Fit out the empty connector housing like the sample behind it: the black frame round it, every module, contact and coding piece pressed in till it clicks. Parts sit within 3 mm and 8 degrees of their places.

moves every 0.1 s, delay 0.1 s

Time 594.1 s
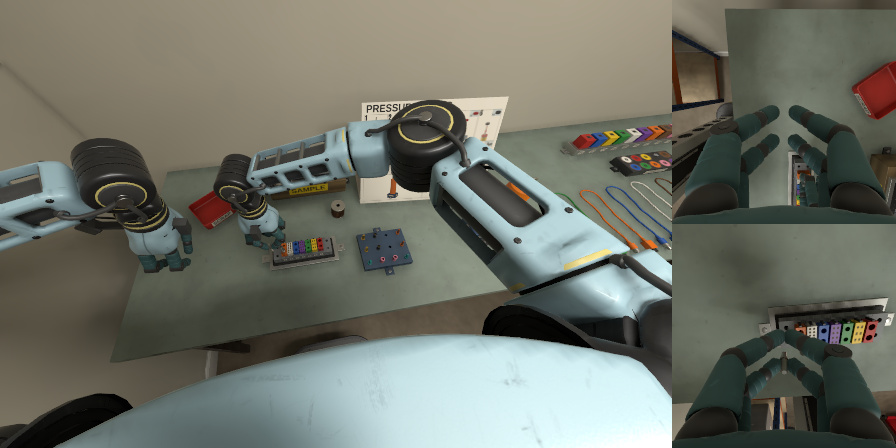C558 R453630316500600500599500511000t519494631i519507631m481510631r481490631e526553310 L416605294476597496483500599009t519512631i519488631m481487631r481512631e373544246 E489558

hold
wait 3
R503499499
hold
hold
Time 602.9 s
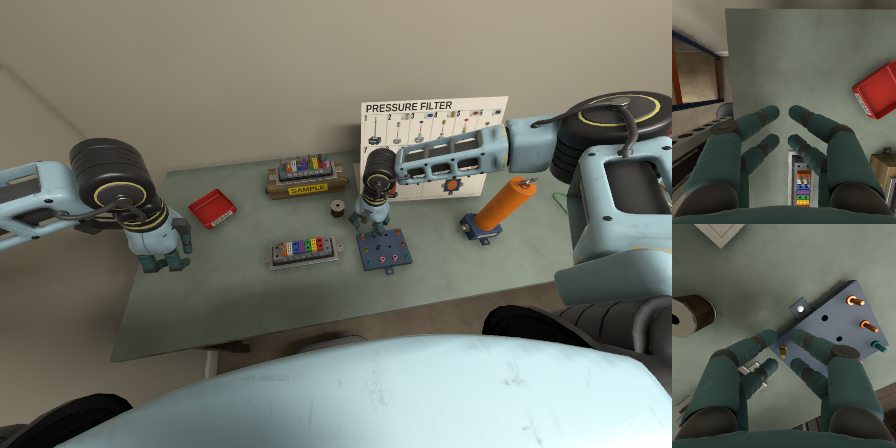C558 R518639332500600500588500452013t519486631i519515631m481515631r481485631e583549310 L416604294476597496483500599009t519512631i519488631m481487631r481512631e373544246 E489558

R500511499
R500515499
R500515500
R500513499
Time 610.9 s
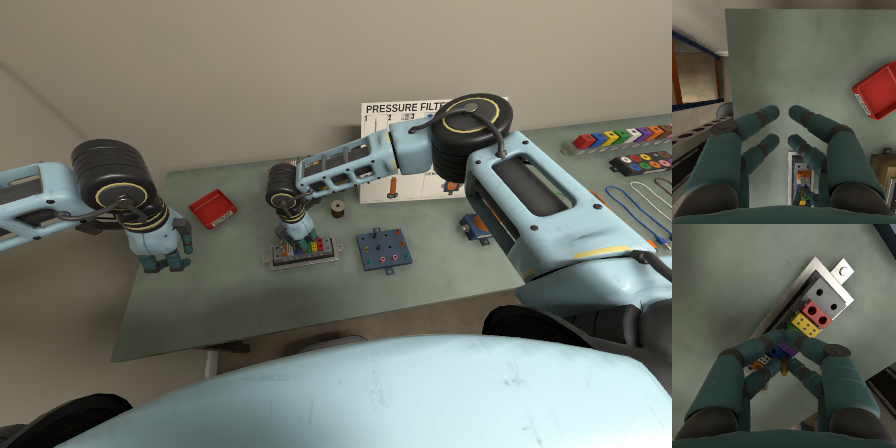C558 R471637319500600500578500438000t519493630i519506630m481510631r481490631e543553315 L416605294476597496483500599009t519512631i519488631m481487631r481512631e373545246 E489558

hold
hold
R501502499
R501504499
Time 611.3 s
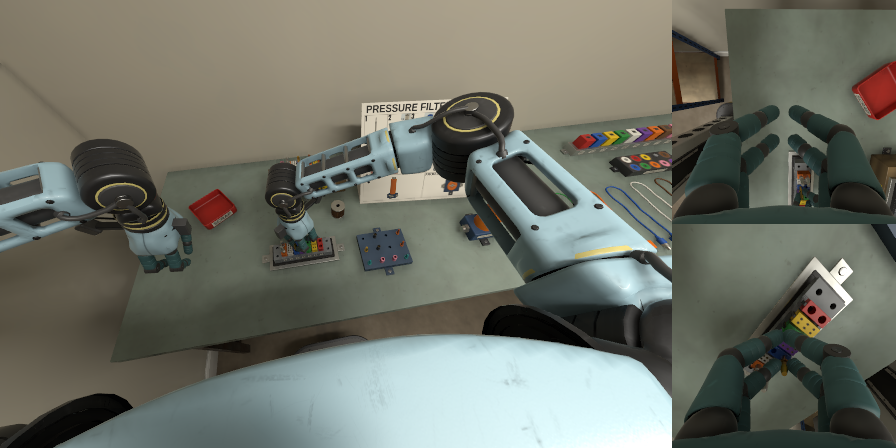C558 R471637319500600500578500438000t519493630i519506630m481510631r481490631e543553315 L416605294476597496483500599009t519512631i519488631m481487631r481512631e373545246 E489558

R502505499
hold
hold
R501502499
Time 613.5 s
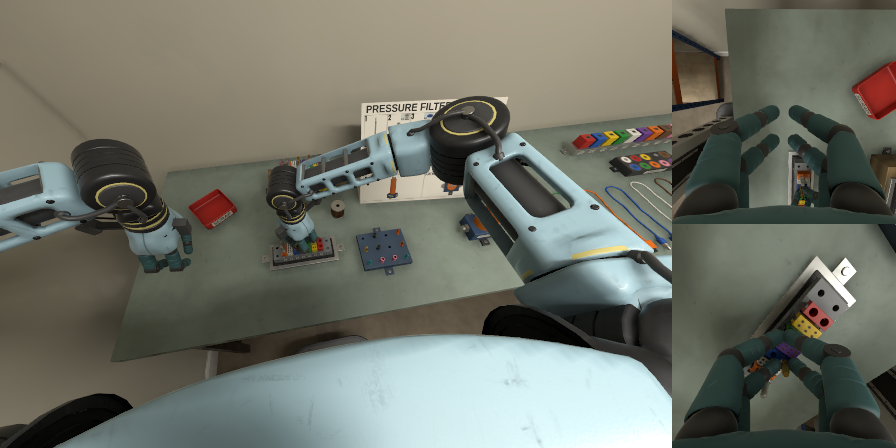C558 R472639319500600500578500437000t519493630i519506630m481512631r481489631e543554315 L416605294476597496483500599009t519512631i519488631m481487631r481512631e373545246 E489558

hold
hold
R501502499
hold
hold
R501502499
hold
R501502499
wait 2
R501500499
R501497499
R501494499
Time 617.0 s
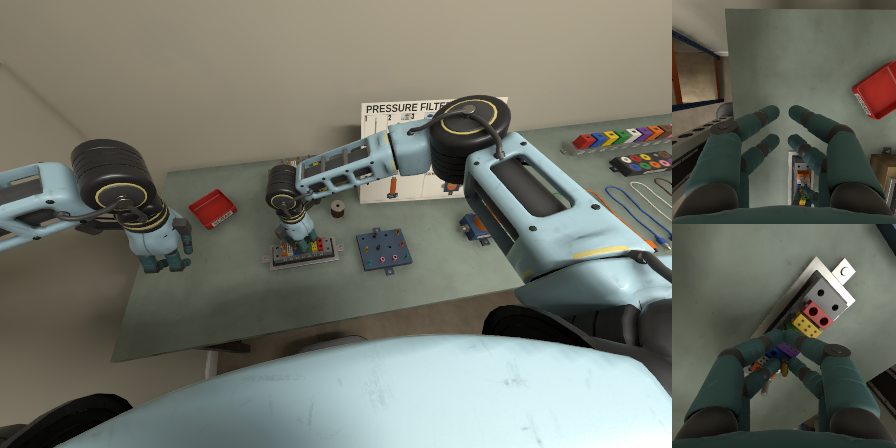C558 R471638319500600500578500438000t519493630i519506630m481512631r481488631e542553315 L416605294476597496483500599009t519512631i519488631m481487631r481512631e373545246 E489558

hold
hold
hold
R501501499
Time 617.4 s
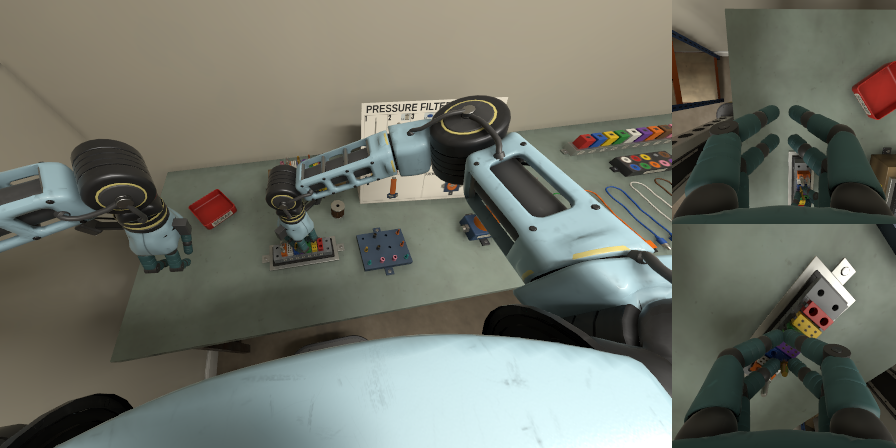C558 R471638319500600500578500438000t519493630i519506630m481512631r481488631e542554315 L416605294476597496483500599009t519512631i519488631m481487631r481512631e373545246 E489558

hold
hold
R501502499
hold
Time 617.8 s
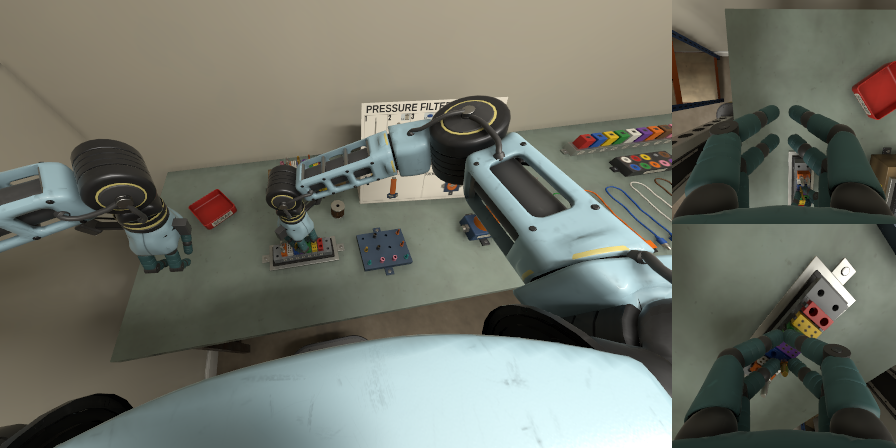C558 R471638319500600500578500438000t519493630i519506630m481512631r481488631e542554315 L416605294476597496483500599009t519512631i519488631m481487631r481512631e373545246 E489558

hold
hold
hold
R501502499
hold
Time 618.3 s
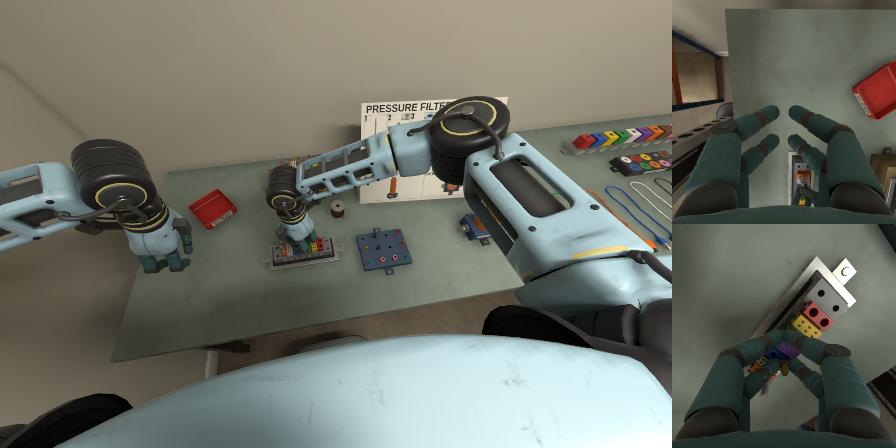C558 R471638319500600500578500437000t519493630i519506630m481512631r481488631e542554315 L416605294476597496483500599009t519512631i519488631m481487631r481512631e373545246 E489558

hold
hold
hold
hold
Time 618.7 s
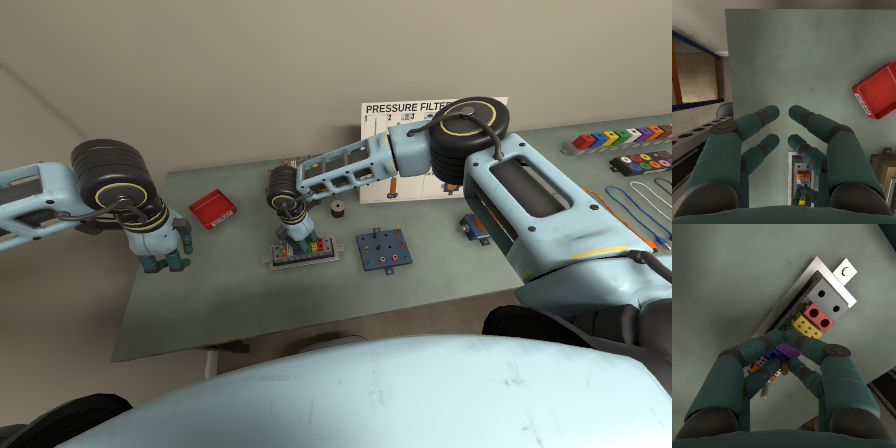C558 R471639319500600500578500437000t519493630i519506630m481512631r481488631e542554315 L416605294476597496483500599009t519512631i519488631m481487631r481512631e373545246 E489558

R501502498
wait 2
R501500498
R501497498
R501494498
R501492498
hold
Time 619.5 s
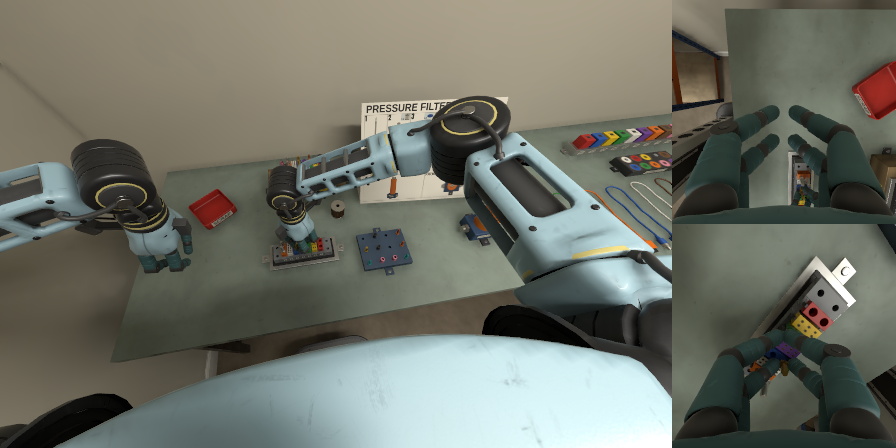C558 R472638319500600500578500438000t519493630i519506630m481512631r481488631e543554315 L416605294476597496483500599009t519512631i519488631m481487631r481512631e373545246 E489558

hold
hold
R501499500
hold
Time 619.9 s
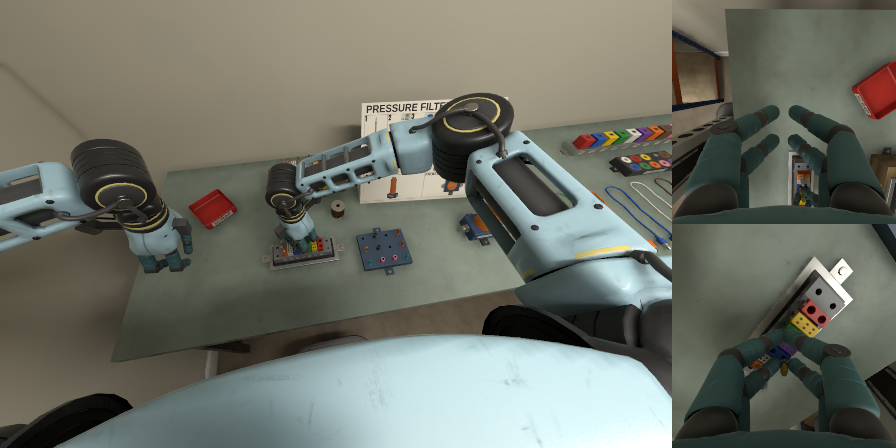C558 R472637319500600500578500438000t519493630i519506630m481512631r481488631e543553315 L416605294476597496483500599009t519512631i519488631m481487631r481512631e373545246 E489558

hold
hold
R501498499
hold
R502497499
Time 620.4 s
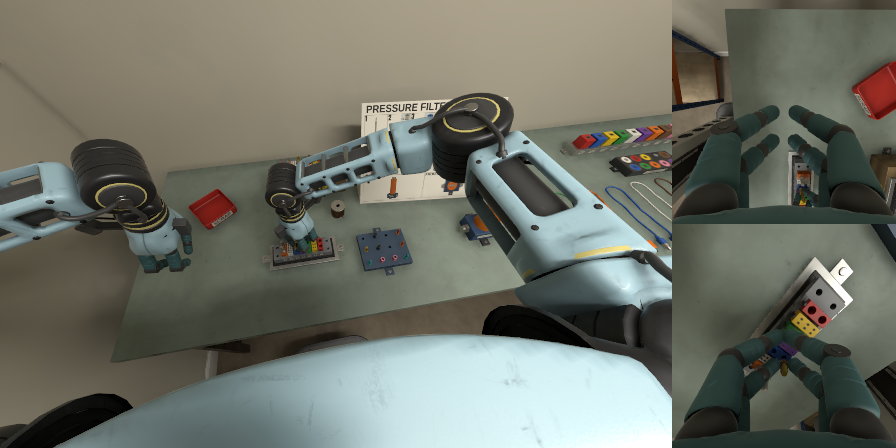C558 R471636319500600500578500438000t519493630i519506630m481512631r481488631e543553315 L416605294476597496483500599009t519512631i519488631m481487631r481512631e373545246 E489558

R502499498
R502500498
R502502499
R501504499
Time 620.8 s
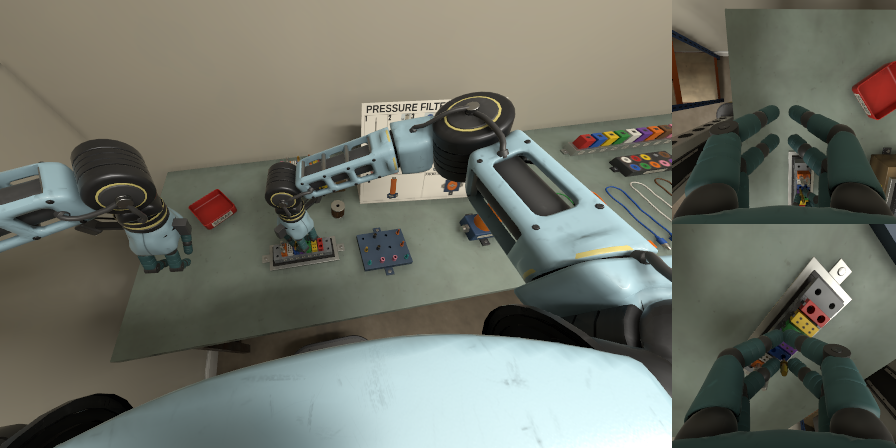C558 R472636319500600500578500438000t519493630i519506630m481512631r481488631e543552315 L416605294476597496483500599009t519512631i519488631m481487631r481512631e373545246 E489558

R501505500
R501504499
hold
hold
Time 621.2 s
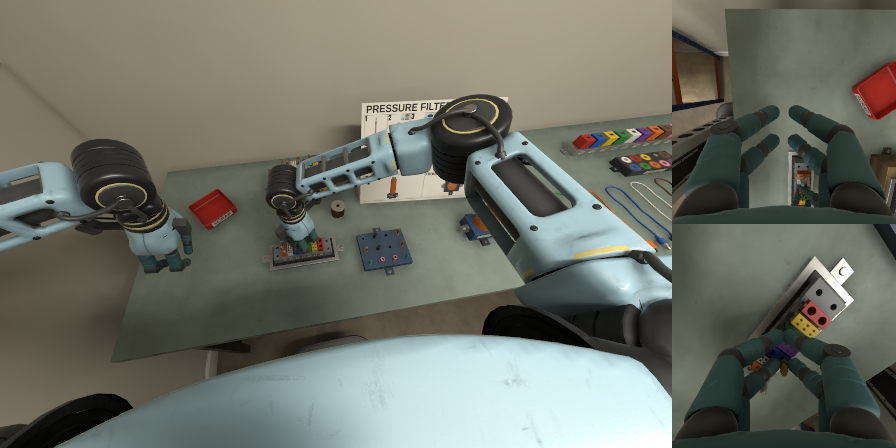C558 R472638319500600500578500438000t519493630i519506630m481512631r481488631e543553315 L416605294476597496483500599009t519512631i519488631m481487631r481512631e373545246 E489558

hold
hold
R501501500
hold
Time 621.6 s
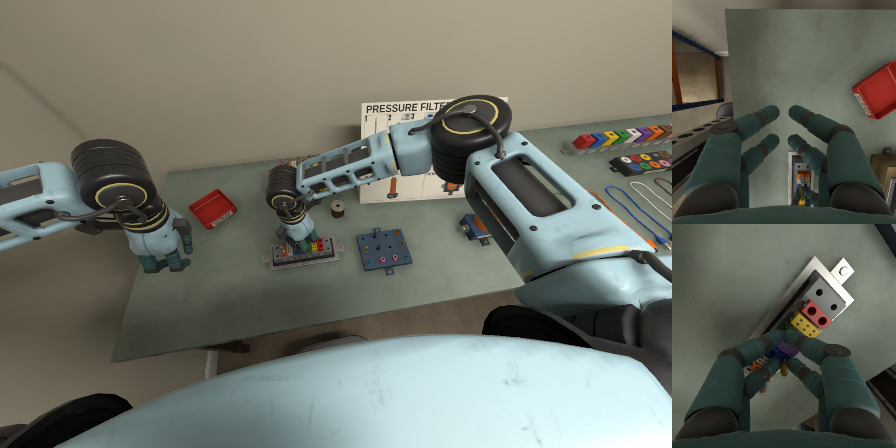C558 R472638319500600500578500438000t519493630i519506630m481511631r481488631e543553315 L416605294476597496483500599009t519512631i519488631m481487631r481512631e373545246 E489558

R501501499
hold
hold
R501501499
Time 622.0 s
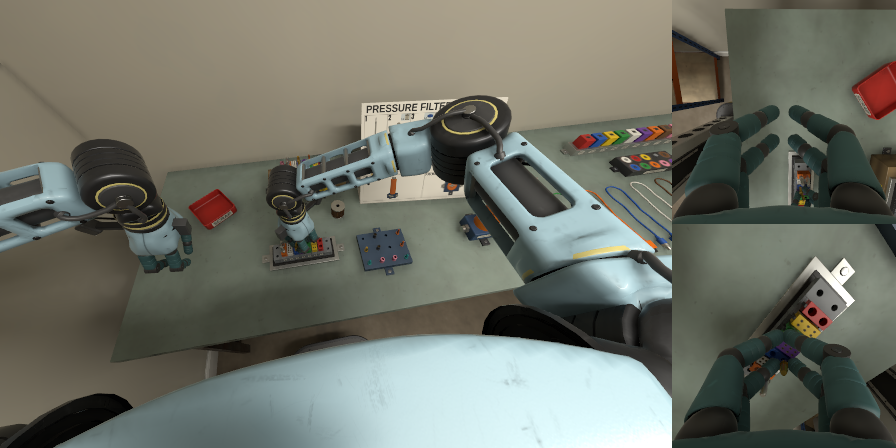C558 R472638319500600500578500438000t519493630i519506630m481511631r481488631e543554315 L416605294476597496483500599009t519512631i519488631m481487631r481512631e373545246 E489558

hold
hold
R501501499
hold
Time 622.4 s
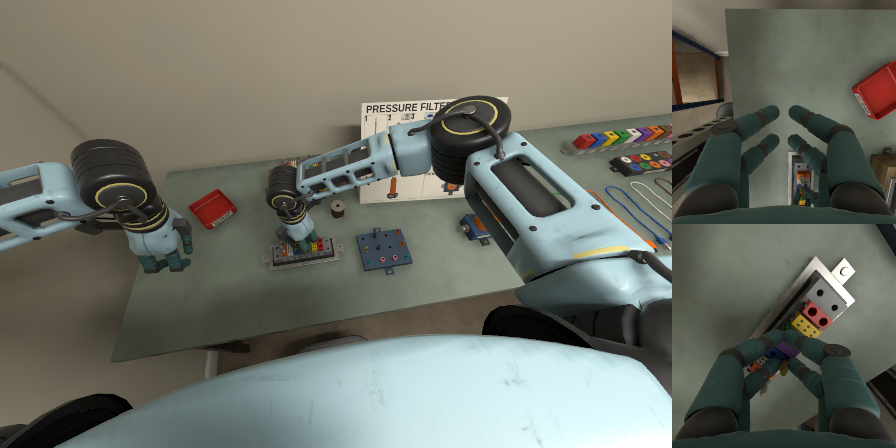C558 R472638319500600500578500438000t519493630i519506630m481511631r481488631e543554315 L416605294476597496483500599009t519512631i519488631m481487631r481512631e373545246 E489558

R501502499
hold
hold
hold
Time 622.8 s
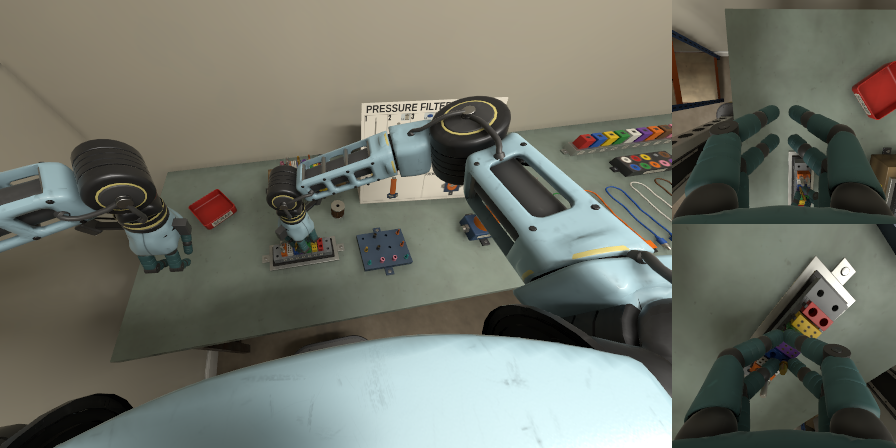C558 R472638319500600500578500437000t519493630i519506630m481511631r481488631e543554315 L416605294476597496483500599009t519512631i519488631m481487631r481512631e373545246 E489558

hold
hold
R501501498
R501502498
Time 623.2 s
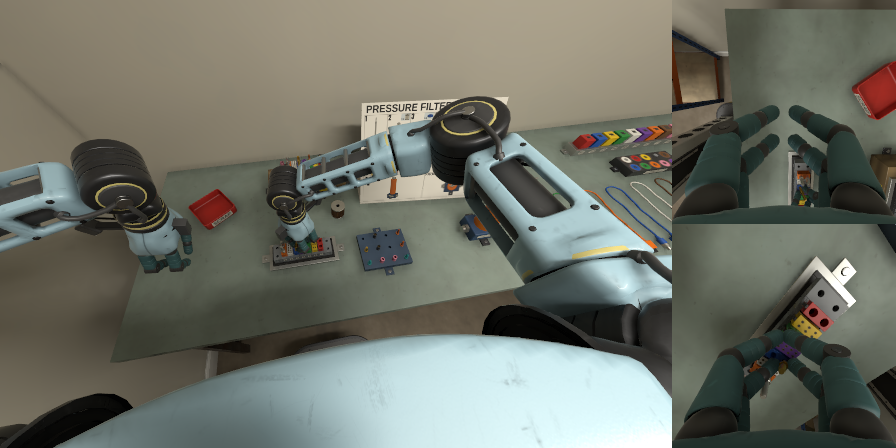C558 R472639319500600500578500437000t519493630i519506630m481511631r481488631e543554315 L416605294476597496483500599009t519512631i519488631m481487631r481512631e373545246 E489558

hold
hold
hold
R501502499
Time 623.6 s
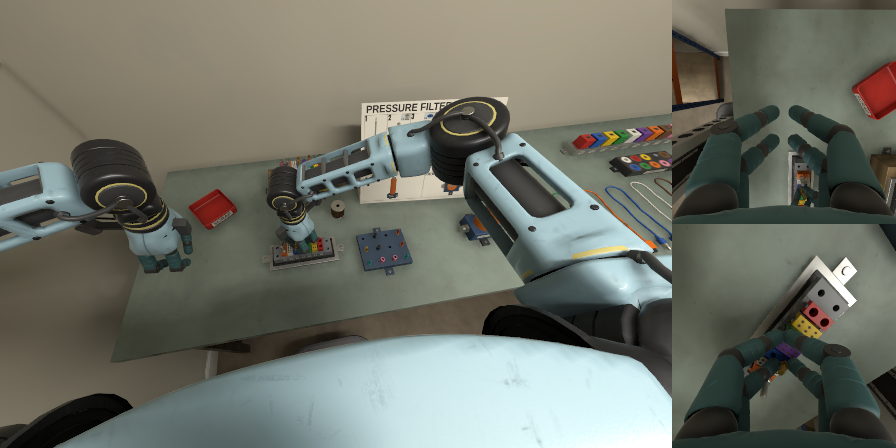C558 R471639319500600500578500437000t519493630i519506630m481511631r481488631e543554315 L416605294476597496483500599009t519512631i519488631m481487631r481512631e373545246 E489558

hold
hold
R502502498
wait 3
R501499499
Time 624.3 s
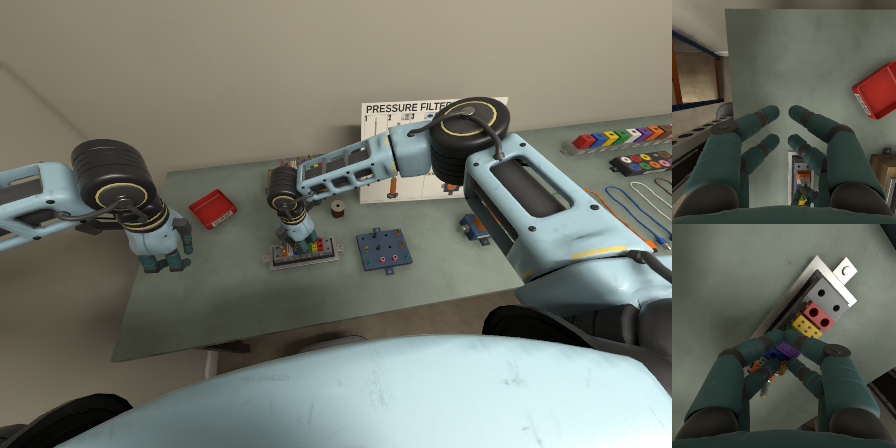C558 R472639319500600500578501437000t519493630i519506630m481511631r481488631e543554315 L416605294476597496483500599009t519512631i519488631m481487631r481512631e373545246 E489558

R501497499
R501494499
R501492499
R501493499
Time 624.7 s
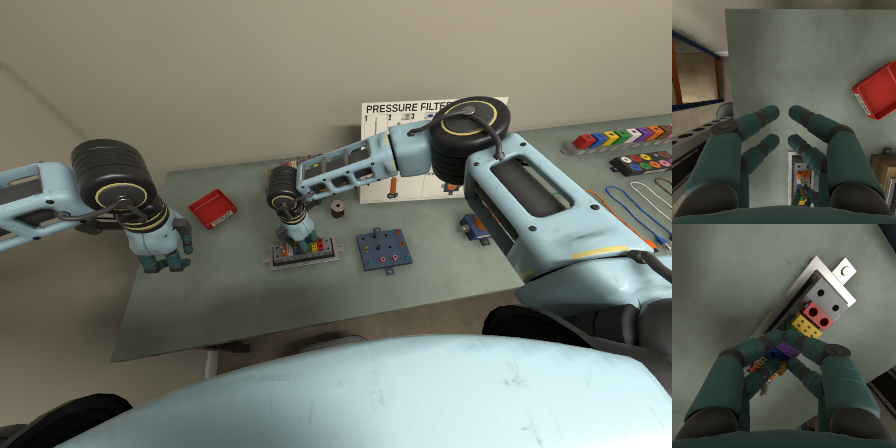C558 R472638319500600500578500438000t519493630i519506630m481511631r481488631e543553315 L416605294476597496483500599009t519512631i519488631m481487631r481512631e373545246 E489558

hold
hold
hold
hold
Rt500499500i500500499m500497499r500504498
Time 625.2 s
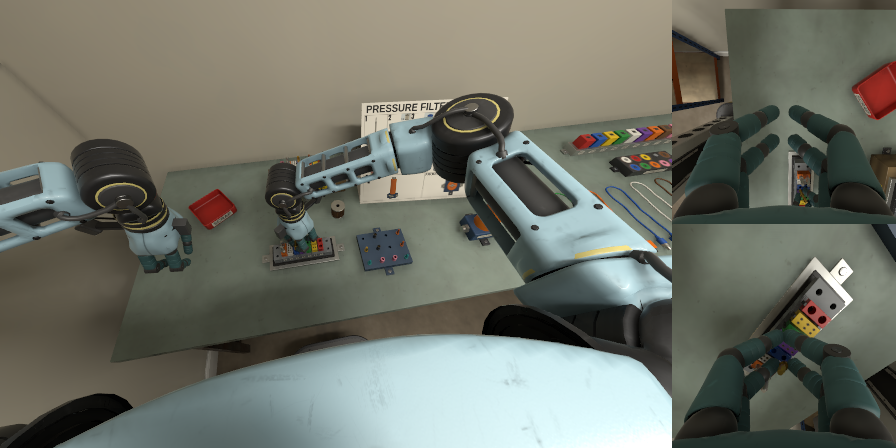C558 R471637319500600500578500438000t519493630i519506630m481511631r481488631e543553315 L416605294476597496483500599009t519512631i519488631m481487631r481512631e373545246 E489558

Rt500495500i500505500m500502499r500500499
Rt500492501i500509501m500504500r500497500
Rt500493501m500504500r500496500
Ri500506501m500503500
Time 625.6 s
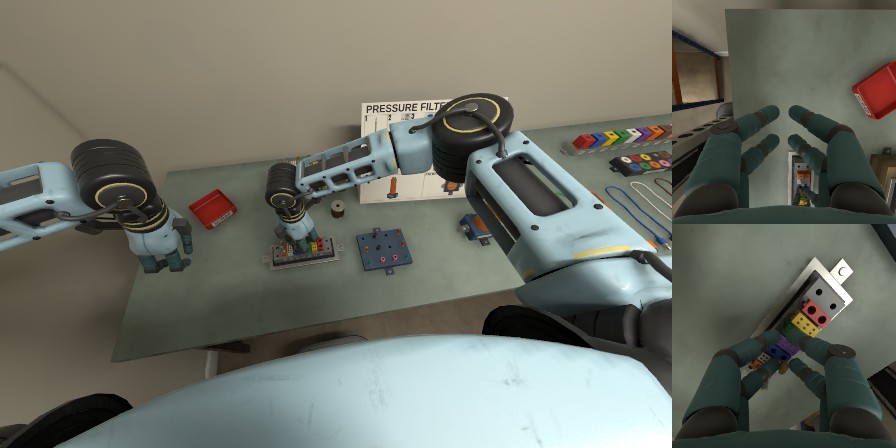C558 R471637319500600500578500438011t519486631i519513631m481514631r481486631e543553315 L416605294476597496483500599009t519512631i519488631m481487631r481512631e373545246 E489558

hold
hold
hold
hold
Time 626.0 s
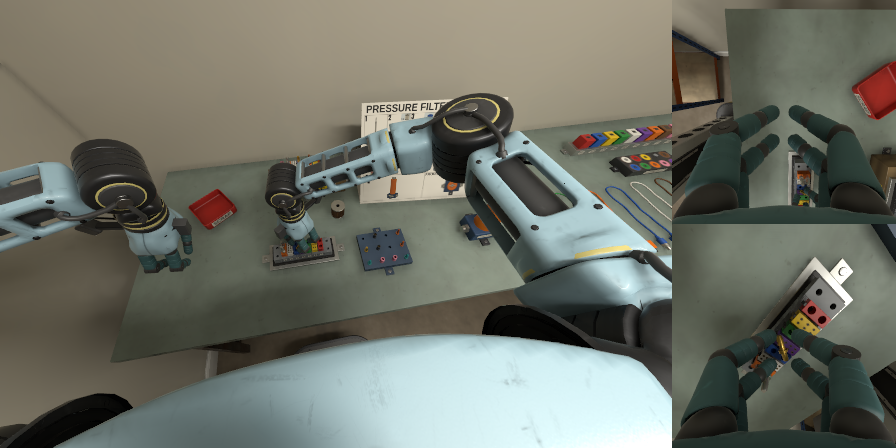C558 R471637319500600500578500438015t519485631i519515631m481516631r481484631e543553315 L416605294476597496483500599009t519512631i519488631m481487631r481512631e373545246 E489558

hold
R501486499i500499500r500501500
R504474499t500501500m500499500
R517466500500498500500
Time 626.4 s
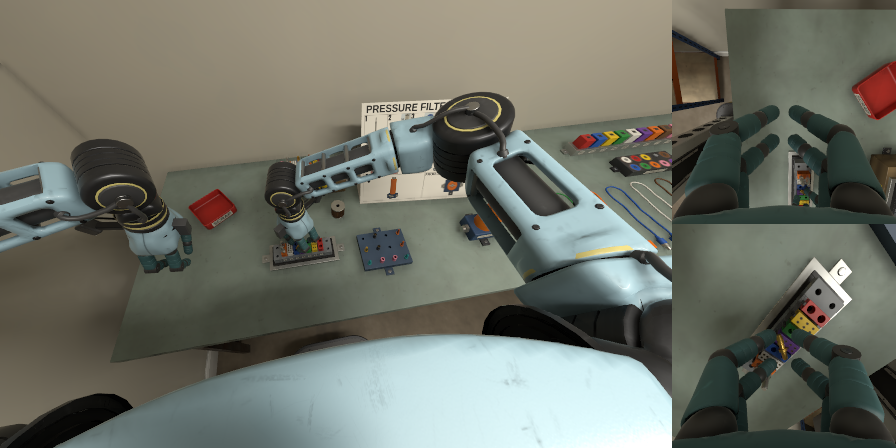C558 R472634319500600500578500438014t519485631i519515631m481516631r481484631e544551315 L416605294476597496483500599009t519512631i519488631m481487631r481512631e373545246 E489558

R534467502500496500500r500501500
R553477503500492500500
R565488504499490500500
R572496504499488500500e565489492
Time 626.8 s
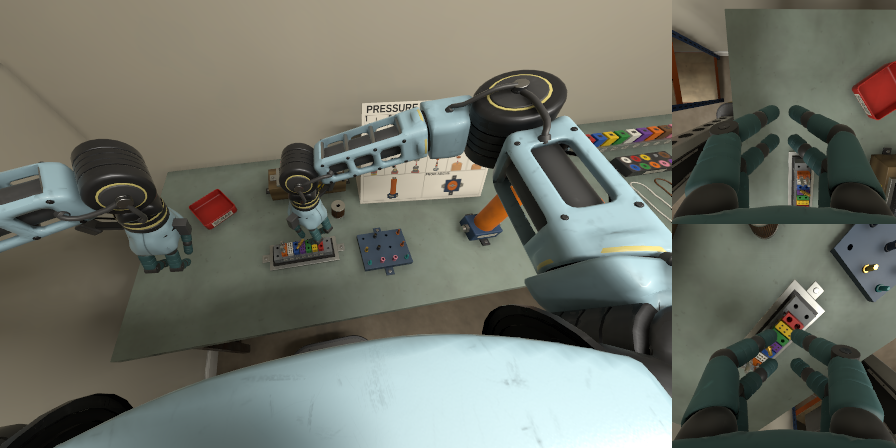C558 R482626320500600501581501442013t519486631i519515631m481515631r481485631e553546316 L416605294476597496483500599009t519512631i519488631m481487631r481512631e373545246 E489558

R575501504499487500500
R574508503500487499500
R571516503500488499500
R559527502500491499500
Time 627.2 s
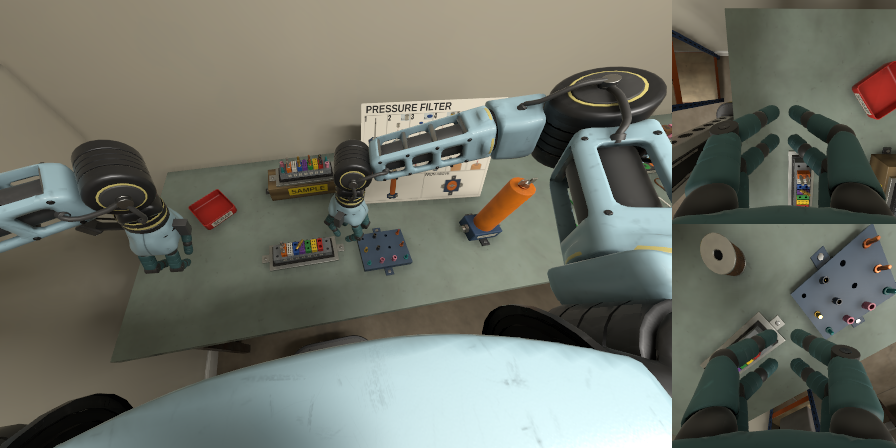C558 R508627322499600501589501455013t519486631i519515631m481515631r481485631e579544311 L416605294476597496483500599009t519512631i519488631m481487631r481512631e373545246 E489558

R544534501499494499500
R527534500
R514528500500498499500
R506518499
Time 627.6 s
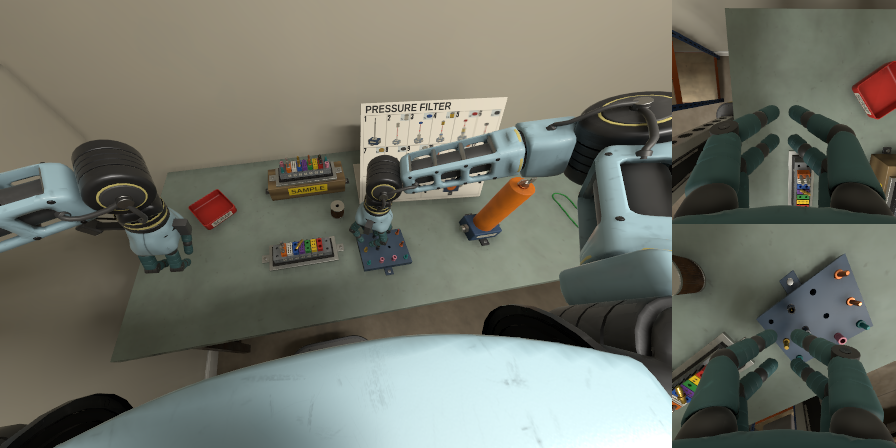C558 R519637323500600500591500459013t519486631i519515631m481515631r481485631e586548308 L416605294476597496483500599009t519512631i519488631m481487631r481512631e372545246 E489558

hold
hold
hold
hold
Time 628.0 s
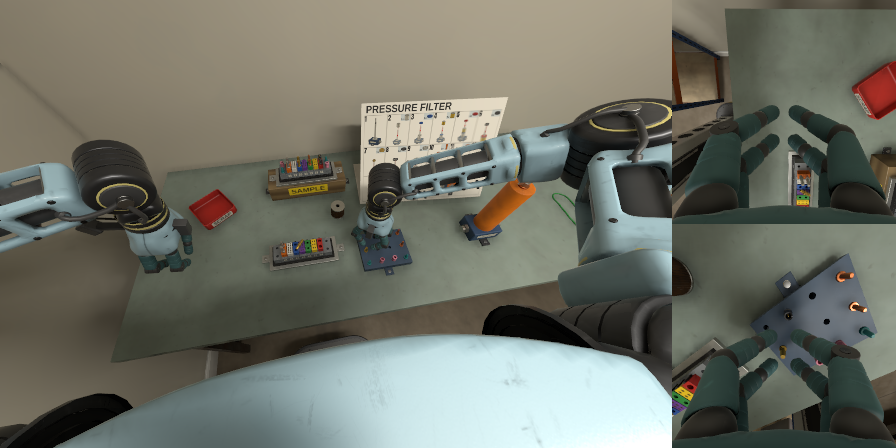C558 R520640323500600500592500460013t519486631i519515631m481515631r481485631e586550308 L416605294476597496483500599009t519512631i519488631m481487631r481512631e373545246 E489558

hold
hold
hold
R499499499
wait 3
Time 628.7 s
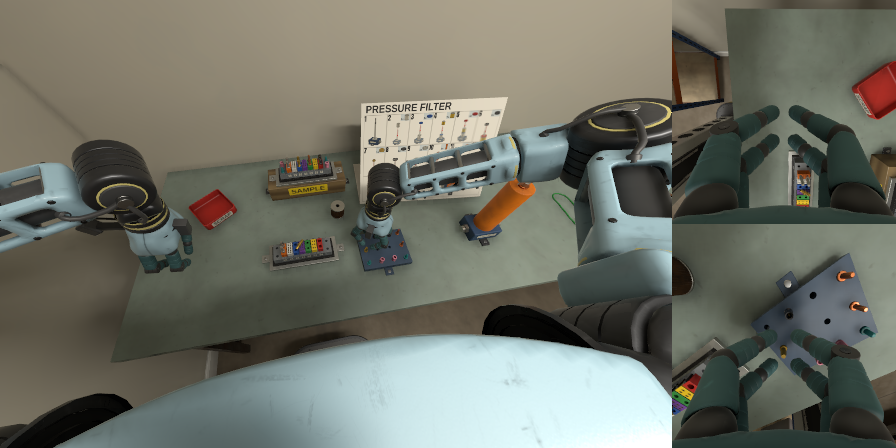C558 R519640323500600500592500460013t519486631i519515631m481515631r481485631e586550308 L416605294476597496483500599009t519512631i519488631m481487631r481512631e373545246 E489558

R501500499
hold
R501501499
R500505500
R500511500
R500514499
R500515499
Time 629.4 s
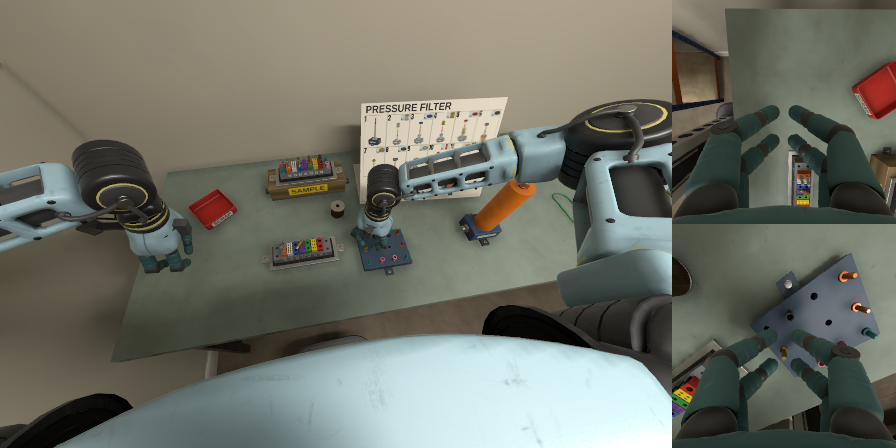C558 R519642323500600500592500460013t519486631i519515631m481515631r481485631e585551309 L416605294476597496483500599009t519512631i519488631m481487631r481512631e373545246 E489558

R500513499
R500510499
R500506499e496501502
R501503499t500505500i500495500m500496500r500505500e498500501
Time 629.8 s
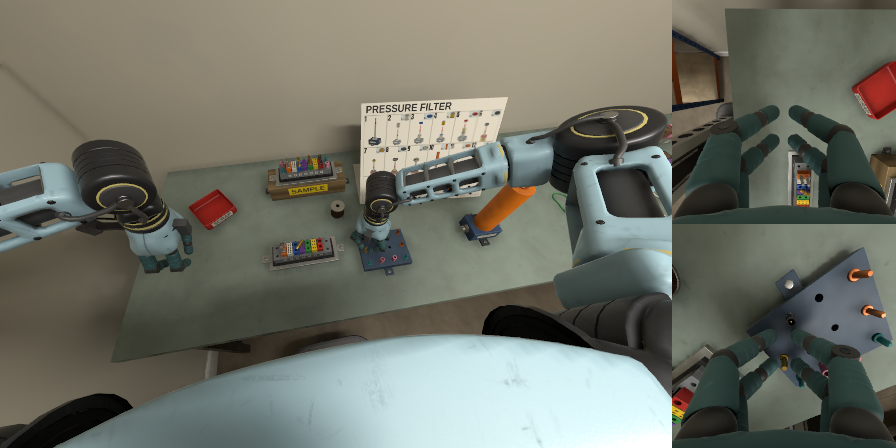C558 R519646323500600500592500460013t519486631i519515631m481515631r481485631e584553309 L416605294476597496483500599009t519512631i519488631m481487631r481512631e373545246 E489558

Re498499501
R501501499t500505500i500494500m500496500r500505500
Rt500505500i500494500m500496500r500505500
Rt500505500i500494500m500501500r500501500
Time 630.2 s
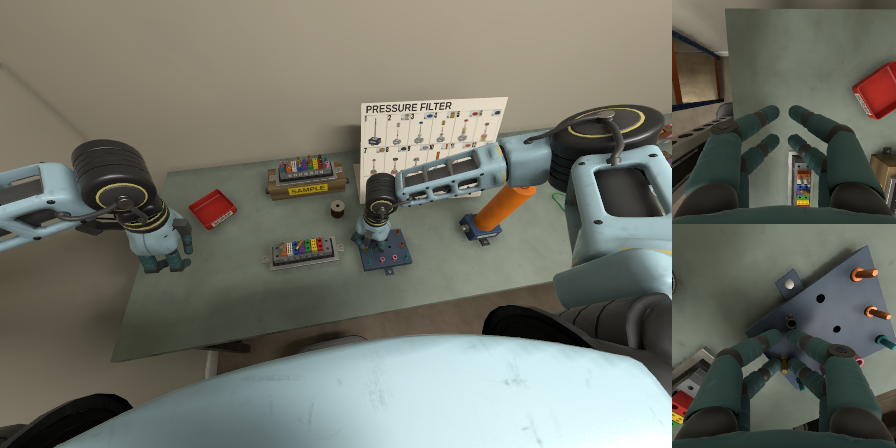C558 R519647323500600500592500460003t519491631i519510631m481512631r481489631e584552309 L416605294476597496483500599009t519512631i519488631m481487631r481512631e373545246 E489558

Rt500501499i500498499m500498499r500503499
Rt500503498i500494497m500493497r500508497
Rt500502498i500495497r500507497
R501499499t500505497i500491495m500489496r500511495
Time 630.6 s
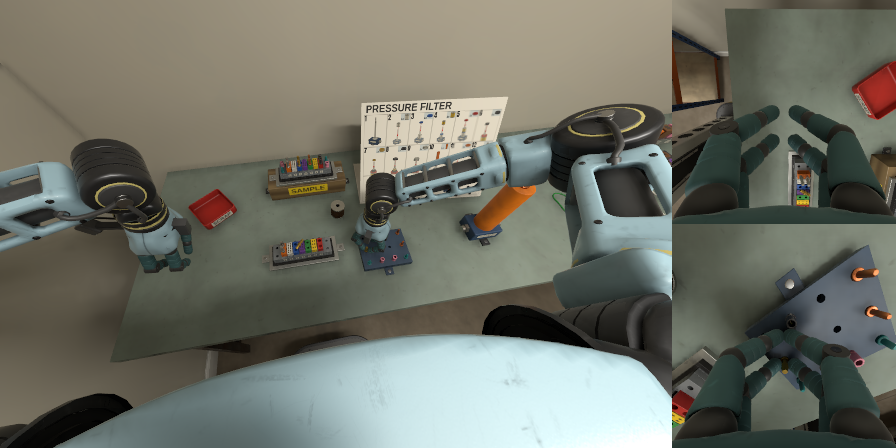C558 R519647323500600500592500460000t519493630i519506631m481512631r481490631e584552309 L416605294476597496483500599009t519512631i519488631m481487631r481512631e373545246 E489558

R500496499t500501500i500497499m500495499r500505498
R500492499t500501500i500498499
R500488499m500495498r500504498
R501483499
